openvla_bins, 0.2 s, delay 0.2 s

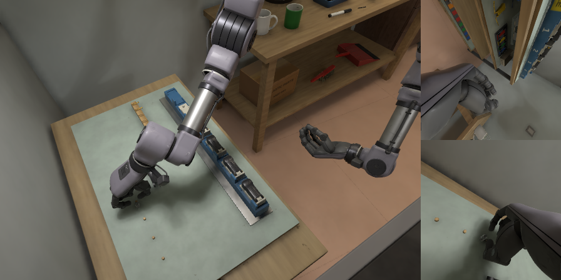R -209 167 738, 6 62 78, -93 32 -19, 9, tips 16 30 108, 22 63 109, 5 44 74, -11 40 67, -27 38 60. L 308 -32 854, -59 -79 15, 46 -49 -74, 10, tips 15 -34 124, 22 -59 125, 5 -59 125, -12 -60 122, -31 -61 110. Base. Camera 707, -5 -62 -78

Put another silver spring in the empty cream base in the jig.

129 130 130 128 128 128 22 128 128 128 128 128 128 128 128 128 128 128 128 128 128 128 128 128 128 128 128 128 25 128 128 128 128 128 128 128 128 128 128 128 128 128 128 128 128 128 128
